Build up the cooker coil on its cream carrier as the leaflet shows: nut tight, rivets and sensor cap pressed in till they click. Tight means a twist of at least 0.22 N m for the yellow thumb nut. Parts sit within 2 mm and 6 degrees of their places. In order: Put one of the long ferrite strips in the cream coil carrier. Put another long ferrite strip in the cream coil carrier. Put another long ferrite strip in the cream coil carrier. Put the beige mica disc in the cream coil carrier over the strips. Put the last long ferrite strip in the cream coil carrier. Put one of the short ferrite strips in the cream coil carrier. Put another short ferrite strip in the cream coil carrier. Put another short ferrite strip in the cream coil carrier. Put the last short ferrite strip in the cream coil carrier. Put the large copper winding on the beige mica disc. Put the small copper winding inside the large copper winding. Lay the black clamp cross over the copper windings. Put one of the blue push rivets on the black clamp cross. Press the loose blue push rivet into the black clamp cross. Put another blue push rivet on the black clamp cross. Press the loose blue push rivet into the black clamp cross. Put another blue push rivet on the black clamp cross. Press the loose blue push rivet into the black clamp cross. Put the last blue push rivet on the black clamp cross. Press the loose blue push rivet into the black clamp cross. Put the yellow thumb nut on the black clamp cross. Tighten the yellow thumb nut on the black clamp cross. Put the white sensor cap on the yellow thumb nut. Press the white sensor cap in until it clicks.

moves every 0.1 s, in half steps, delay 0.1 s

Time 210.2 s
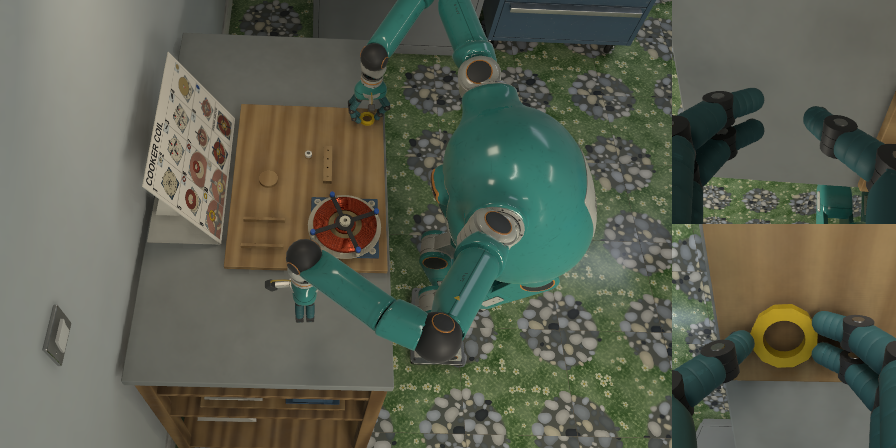C560 R538881563500600500400500495038t500472646i512526647m488527647e585802618 L496853399500600500495500600026t500522645i512479646m488479646e559792358

hold
Rt500512497i500491498
hold
hold
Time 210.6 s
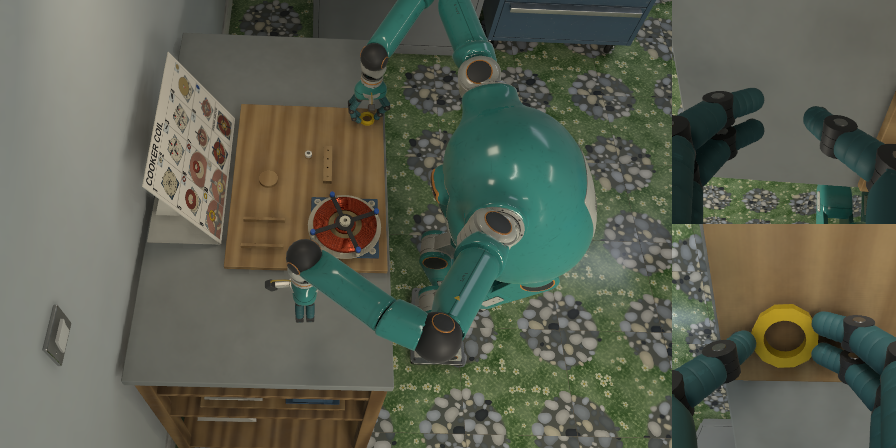C560 R538881563500600500400500495036t500473645i512526646m488526647e585802618 L496853399500600500495500600026t500522645i512479646m488479646e559792358

R500498500
R500496500
hold
R500498500
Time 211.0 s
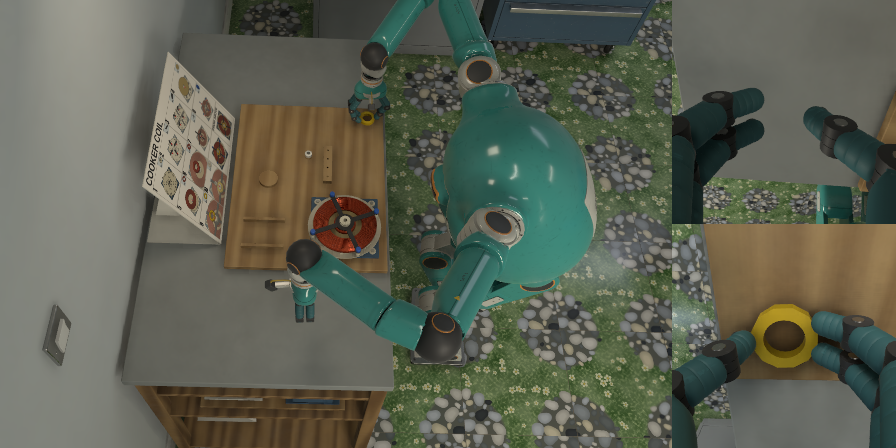C560 R538880563500600500400500495036t500472645i512526647m488526647e585802618 L496853399500600500495500600026t500522645i512479646m488479646e559792358

R500496500
R500492500
R500488500
R499482498500496500500
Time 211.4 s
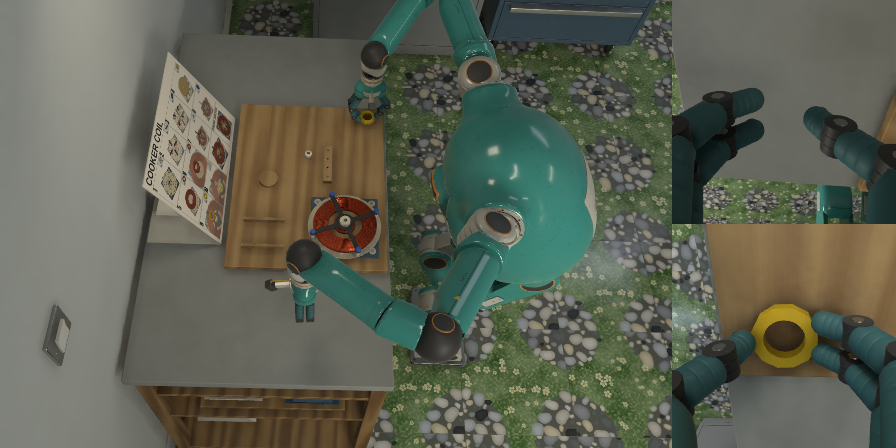C560 R538879563500600500400500495036t500472645i512526647m488526647e585802618 L496853399500600500495500600026t500522645i512479646m488479646e559792358

R498472494500474500500
R497464488498448501500
R494462473498434501500
R494466458500430500500e460492485
